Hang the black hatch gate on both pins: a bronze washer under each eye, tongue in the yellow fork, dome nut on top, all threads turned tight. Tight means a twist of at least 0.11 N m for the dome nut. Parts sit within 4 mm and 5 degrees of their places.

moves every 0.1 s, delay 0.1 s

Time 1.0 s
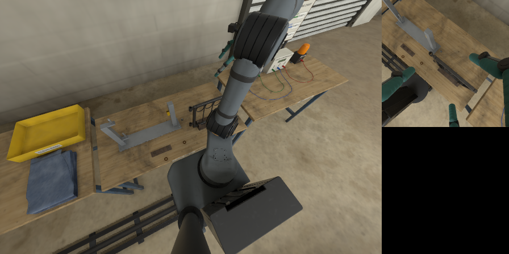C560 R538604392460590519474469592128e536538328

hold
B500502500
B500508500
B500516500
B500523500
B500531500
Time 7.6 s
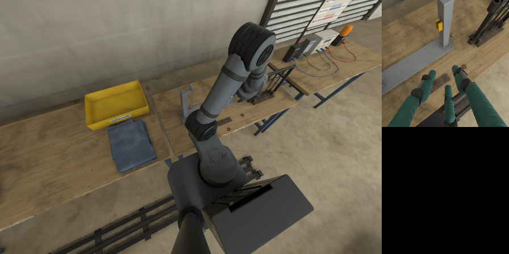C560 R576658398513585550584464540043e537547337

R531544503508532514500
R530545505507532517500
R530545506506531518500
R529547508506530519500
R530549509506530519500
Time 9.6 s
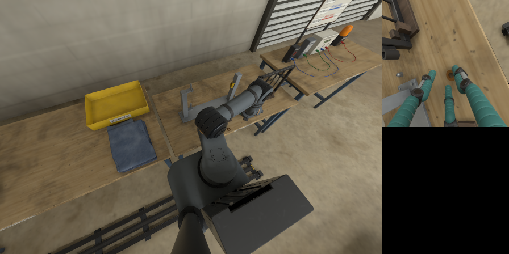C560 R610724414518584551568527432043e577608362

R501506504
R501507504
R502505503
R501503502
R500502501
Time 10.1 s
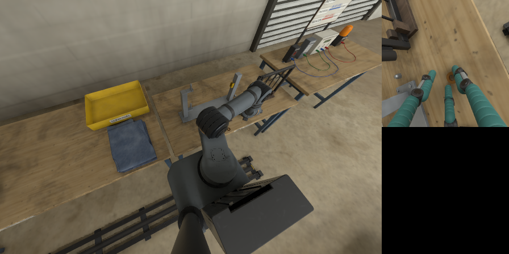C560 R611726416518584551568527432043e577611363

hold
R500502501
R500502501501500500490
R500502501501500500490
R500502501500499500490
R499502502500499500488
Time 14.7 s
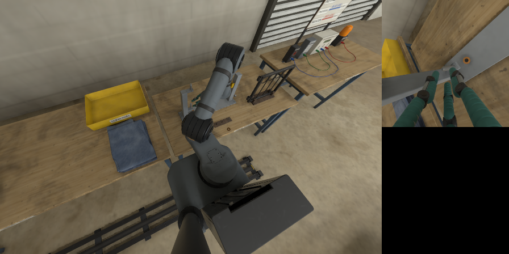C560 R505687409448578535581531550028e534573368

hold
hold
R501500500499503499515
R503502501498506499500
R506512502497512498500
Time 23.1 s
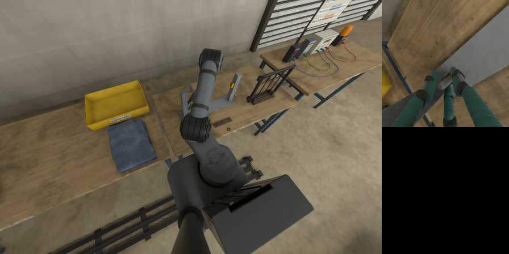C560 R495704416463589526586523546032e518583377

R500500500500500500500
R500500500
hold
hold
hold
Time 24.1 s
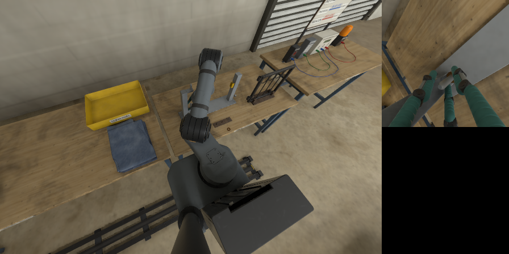C560 R496703415463589526586522547039e518582377

R510478493
R515471490501498499500
R519469486502496498505
R527470482505492496500
R535475477508488492500
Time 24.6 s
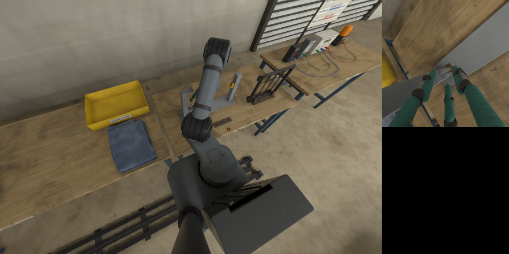C560 R504689410464589528584518551043e522570370

R544484473511484487500
R549492470513480483500
R550500469513479481500
R549506470512479480500
R549511471512477479500
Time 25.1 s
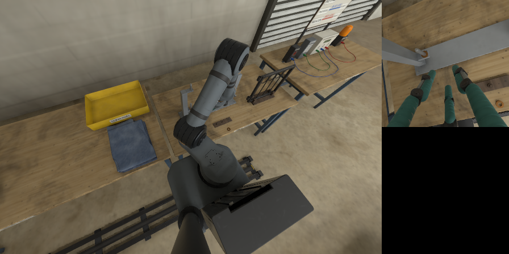C560 R529683396478589540563482576044e530562352

R551514470511475479500
R553517469509474482500
R553521470507473485500
R551525473506474488500
R548528475505474490500
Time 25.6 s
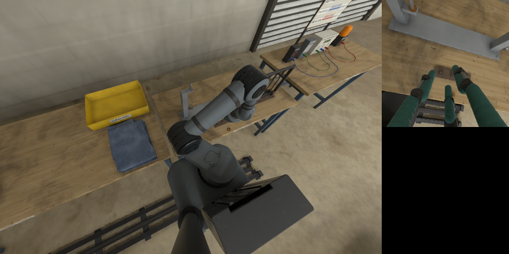C560 R557692380484586549510452587044e546573334

R543533479504476491500
R537539485505479492500
R527541494505483493500
R516540503504488493500
R506534509502493495500
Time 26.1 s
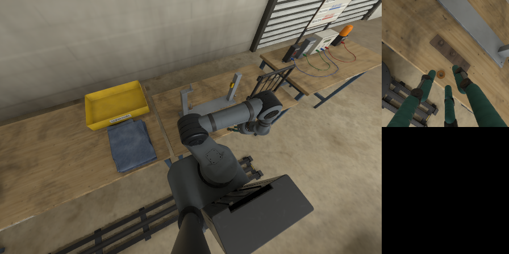C560 R577712373476584549469445578044e568595330

R499526512501498497500
R497518510500500498500
R497511506
R498504504
hold
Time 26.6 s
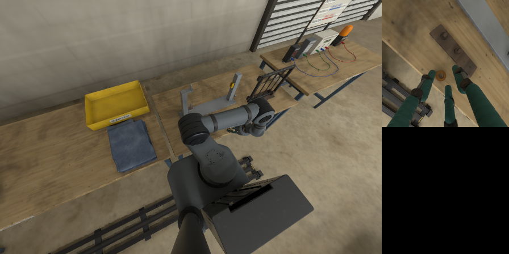C560 R577723377476584549463446575044e570608333

hold
hold
R499502501
R498504502
R498506504
R498507505
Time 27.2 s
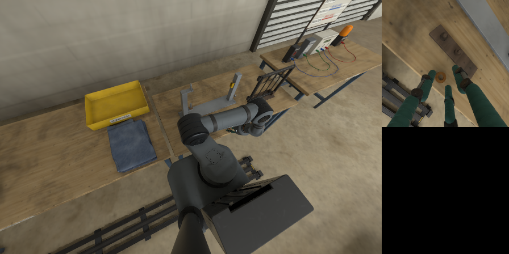C560 R576724378477584549463446575044e569609334

R498506503500500501500
R499504501
hold
R500502501
R500502501500500500485
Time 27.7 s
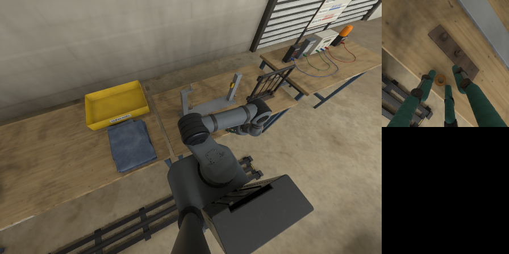C560 R575726380476584549464445575044e569611335

hold
hold
hold
hold
hold
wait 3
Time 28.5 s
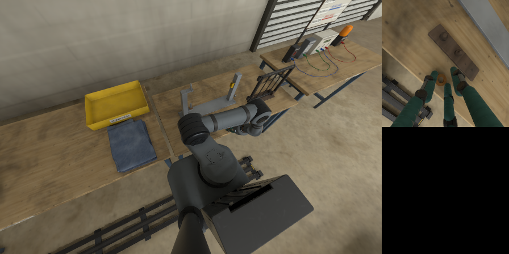C560 R575727379476584549464445575033e569611335

hold
R500501500500500500506
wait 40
R500498500
R500494500
R500486500
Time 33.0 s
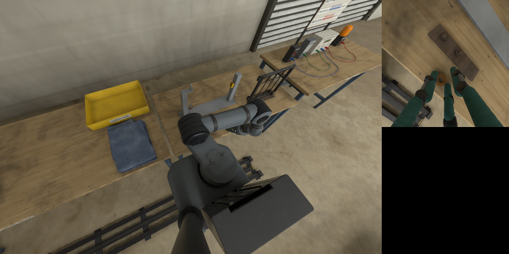C560 R575726379476584549464445575033e569611335

R499481500
R500479500
R500481500
R500485500
R500491500
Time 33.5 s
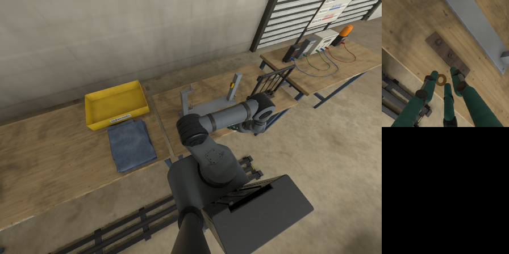C560 R575717379476584549464446576033e568602334

R500496500
hold
hold
R498495501500499499500
R495488501
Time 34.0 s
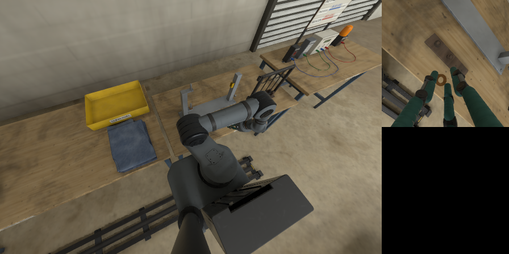C560 R575714379476584549464445575033e567600334

R489478502500499499500
R484469505501499498500
R478462507501499496500
R473459508502498495500
R470457510502498494500
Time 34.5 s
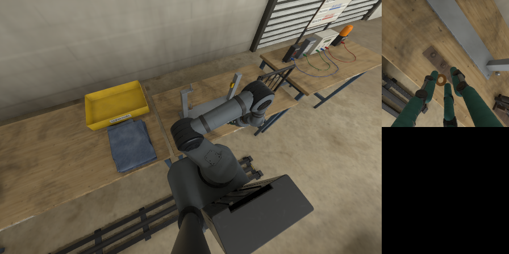C560 R567698382480584550459446574033e557587333

R470458510502499493500
R469459511502499492500
R468460512502498492500e457465493
R467460512501497494500e460464495
R466461513501497497500e464466496
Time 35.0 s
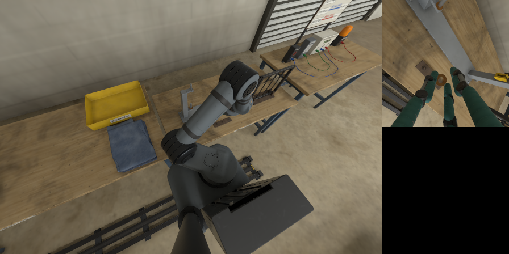C560 R550675387492584553450450571033e534565328

R466462514500496500500e469470498
R465462514498495503500e473473500
R464463515497494506500
R463464516497493509500
R462467517497493510500
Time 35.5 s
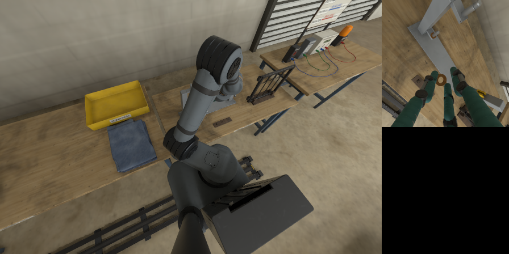C560 R530654394485585551445450567033e516549326

R462468518497493510500
R461470520497494509500
R461473523497495507500
R464480523499495505500
R471487521500497504500
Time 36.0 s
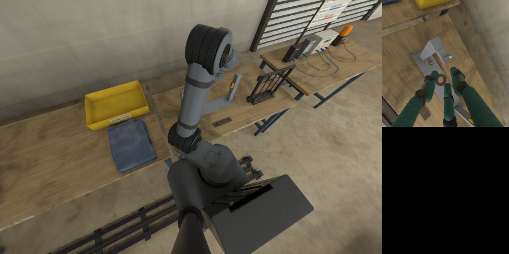C560 R510639403469585543446447565033e509544329

R479492516500498503500
R487497510
R494499505
hold
hold
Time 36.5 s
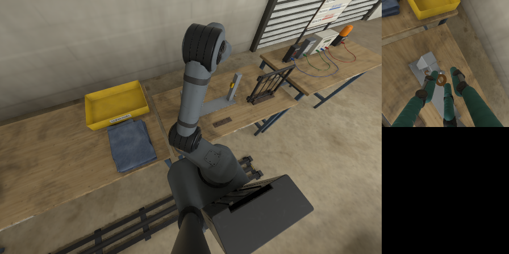C560 R500635410465584541445446564033e506545332

hold
R498504504
R495508507
R493512510
R492514511
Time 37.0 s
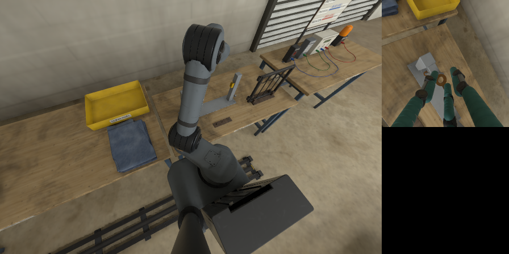C560 R499637413464584541445446564033e506546334

R494512508501500500500
R498510504
R500510500
R501511500
R500513500
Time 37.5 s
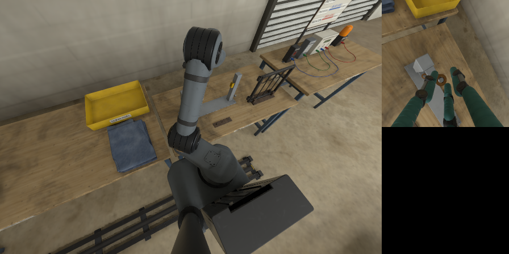C560 R497644415464584542445445563033e506549338

R499514500499500500500
R500515500499500499500
R500515500498500498500
R500512500
R500508500499500499510
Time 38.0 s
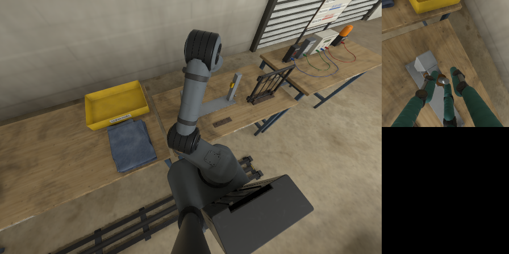C560 R496651415466585540444448564033e507552342

R501503500500500500507
R500501500
hold
hold
hold
R502495497
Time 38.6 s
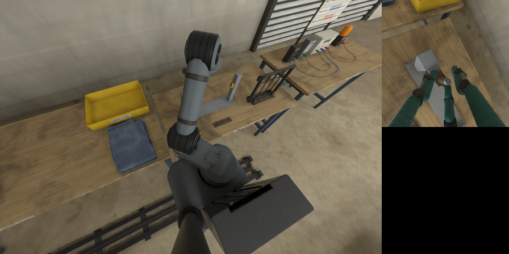C560 R496653416466585539444448565040e507553343

R505488494
R508480491
R509476489
R508479490
R506486493
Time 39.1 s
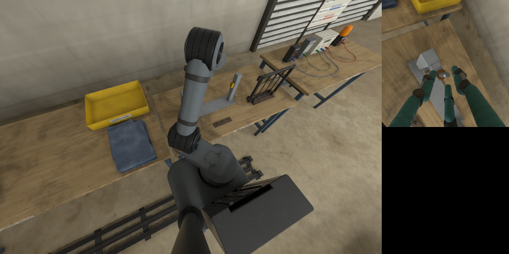C560 R500645412466585540444448564040e507548337

R503493497
hold
hold
hold
hold
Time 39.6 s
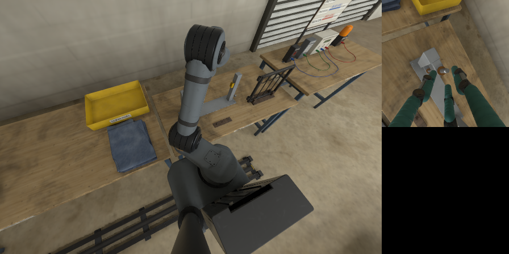C560 R501641410466585539444448565040e507547335

B500494500
B500484500
B500472500
B500461500
B500452500
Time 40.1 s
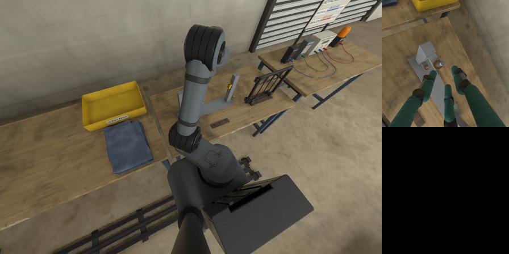C560 R501641410466585540444448564040e506546334

B500446500
B500440500
B500436500
B500435499
B500437499
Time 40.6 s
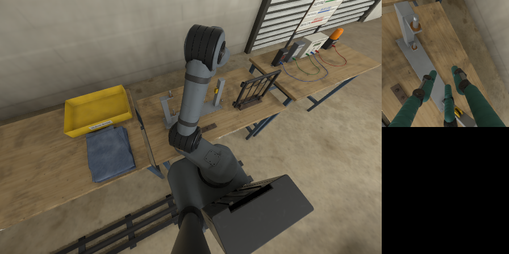C560 R501641410466585539444448565040e504547333

B500440500
B500444500
B500451500
B500459500
B500469500
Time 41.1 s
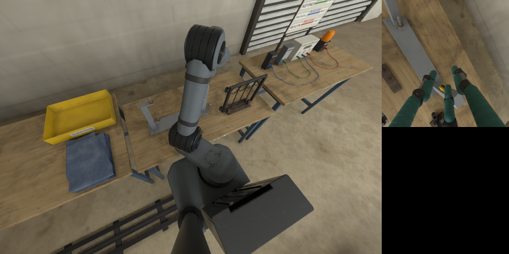C560 R501641410466585539444448565040e504547334

B500479500
B500491500
hold
hold
R503496498500500500520 B500499500
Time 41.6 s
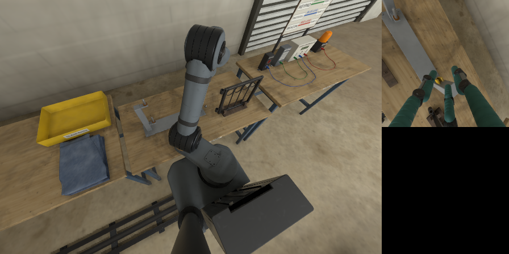C560 R501641410466585539444448564040e507547335

R511492497500501500500
R523488495501502499500
R532484493502503497500
R540484493503504496500
R549488495503505495500
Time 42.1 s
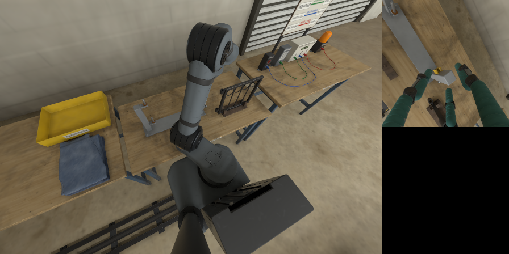C560 R512635408470585543445448565060e509544331

R555492498504505494500
R556496501505506493500
R555500502505507493500
R554502503505506494500
R555504504505505497500
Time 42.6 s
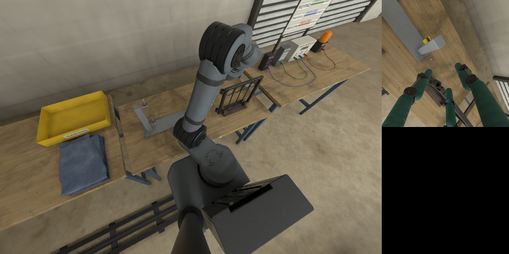C560 R539632408483584552446448567060e517544330

R555506505504505501500
R554508506503504505500
R552510508503502507500
R551512509502501509500
R550514511502501510500
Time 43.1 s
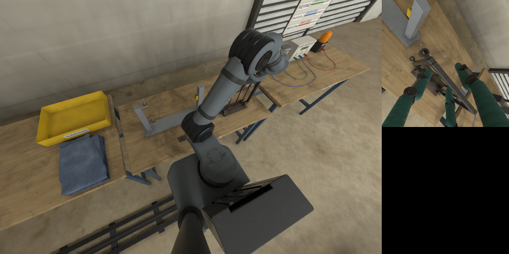C560 R571637412482579558455441567060e538550338

R548518514502501510500
R543522516502501509500
R532523518502502506500
R523522518502502504500
R512516515
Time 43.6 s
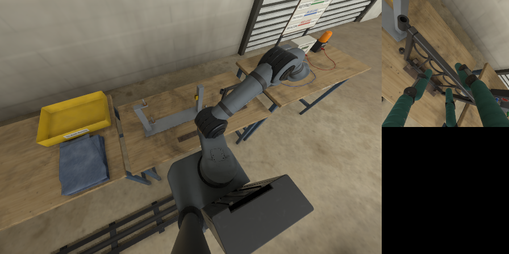C560 R593648421470575560466433566060e568566348

R505511510502501500500
R501505505
hold
hold
hold
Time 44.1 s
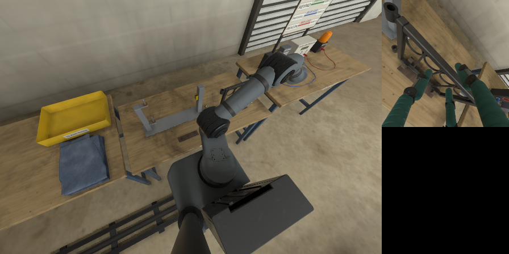C560 R596652424470573561467432565060e573572352

R498505504500501500500
R496510508
R493515513
R492519515
R493519515
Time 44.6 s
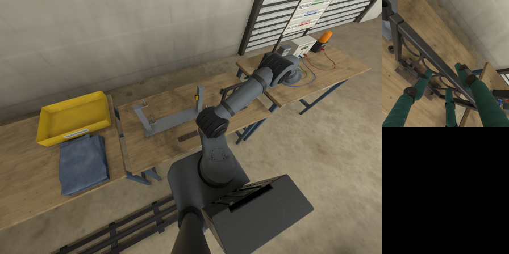C560 R594657428470573561468432566060e573575354

R495515513
R496510508
R498505504
hold
hold
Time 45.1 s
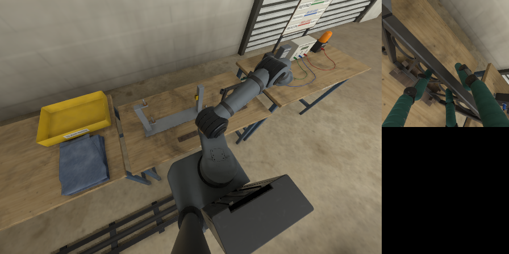C560 R592663433470573561468432566060e572580358

R500500500500501500477
hold
R499500501500500500500
hold
hold
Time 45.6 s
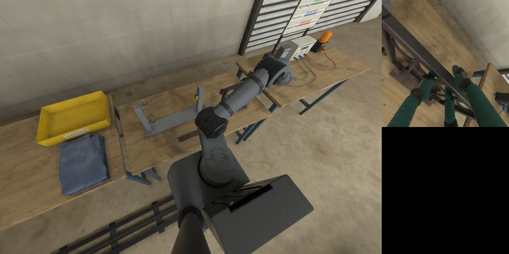C560 R592663433471573562468432566042e572580358

hold
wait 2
R500497500
R500493500
R500486500
R500477500
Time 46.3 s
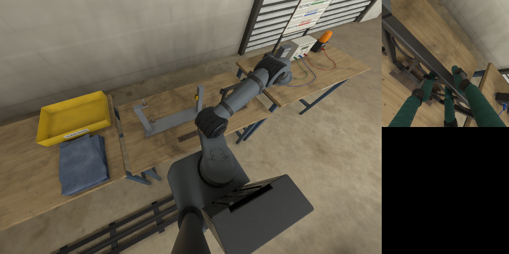C560 R591663433471573561468432566041e571579357

R501469498
R501463497
R501466497
R500474498
R500482499
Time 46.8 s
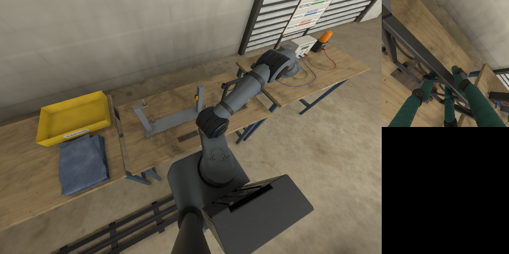C560 R592650433471574561468433567041e569572355

R500487499
hold
R500494497
hold
hold
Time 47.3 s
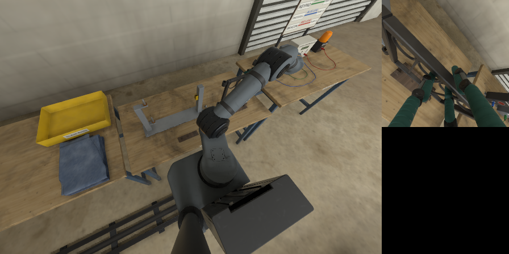C560 R592646433471574561468432566041e569570355

hold
R500495498501500501500
R498493497
R495491496
R489489493
R481488490
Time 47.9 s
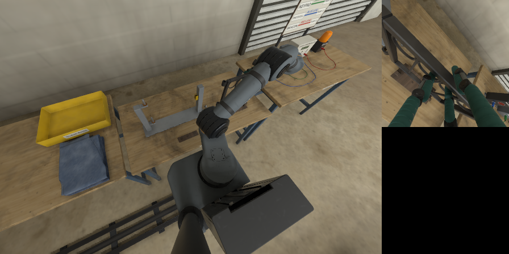C560 R591645433471573561469432566041e568569354

R472486488
R465485485
R459486483e466482486
R457487482
R455490482
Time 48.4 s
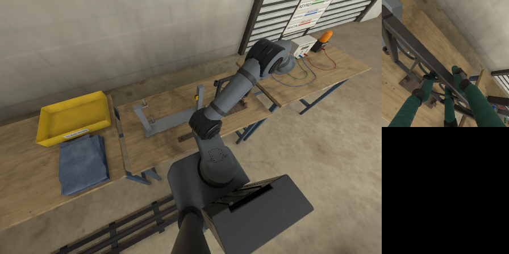C560 R575640426472573562469432566041e553561348

R456491482
R456492482
R456492482
R455493482
R455494482
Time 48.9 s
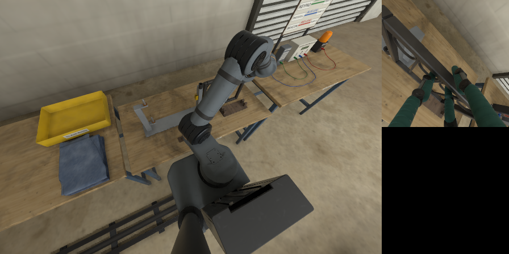C560 R551637417472573562469432566041e534551338

R455494482
R456494483
R456494483
R455494483501498501500
R455494483
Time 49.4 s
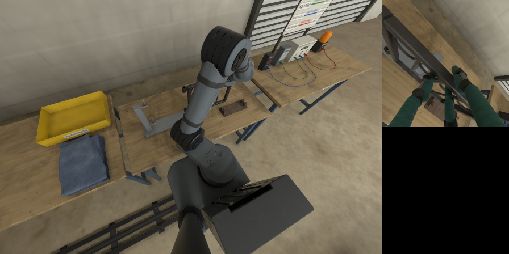C560 R527637408472573562469432566041e517545328

R456495483
R456495483
R455495484
R454495484
R455495484501498502500
